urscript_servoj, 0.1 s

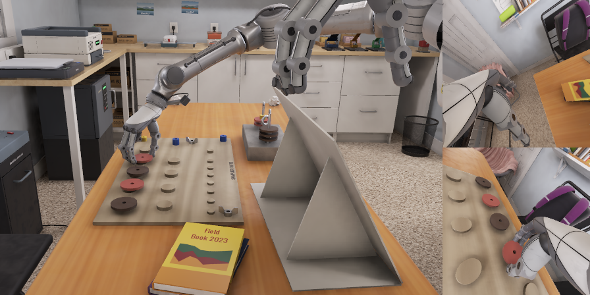R joints 65 61 -86 59 118 -31 -29, 763 -486 28, 0 0 -100, 90 43 0, 51, tips 13 18 134, 26 85 135, 7 85 135, -11 43 66. L joints 62 65 -31 120 66 -98 57, 638 284 388, 0 0 -100, -100 0 0, 104, tips 9 10 133, 25 -112 135, 6 -113 135, -11 -113 131. Torso joints 651. Base. Camera 864 626 453, -27 -90 -34, -96 28 2
servoj([1.1418, 1.0607, -1.5072, 1.0274, 2.0629, -0.5363, -0.5072]) # right
rq_move(130) # right
set_thumb([0.013, 0.018, 0.134]) # right
set_index([0.026, 0.085, 0.135]) # right
set_middle([0.007, 0.085, 0.135]) # right
set_ring([-0.011, 0.043, 0.066]) # right
servoj([1.0824, 1.1320, -0.5353, 2.0928, 1.1445, -1.7128, 0.9993]) # left
rq_move(0) # left
set_thumb([0.009, 0.010, 0.133]) # left
set_index([0.025, -0.112, 0.135]) # left
set_middle([0.006, -0.113, 0.135]) # left
set_ring([-0.011, -0.113, 0.131]) # left
set_torso([0.651])
set_base([0.000, 0.000, 0.0000])

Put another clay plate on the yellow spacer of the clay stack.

servoj([1.1429, 1.0618, -1.5078, 1.0284, 2.0622, -0.5370, -0.5061]) # right
rq_move(166) # right
set_thumb([0.014, 0.032, 0.132]) # right
set_index([0.025, 0.076, 0.134]) # right
set_middle([0.007, 0.078, 0.133]) # right
set_ring([-0.011, 0.044, 0.063]) # right
set_base([0.000, 0.000, -0.0002])
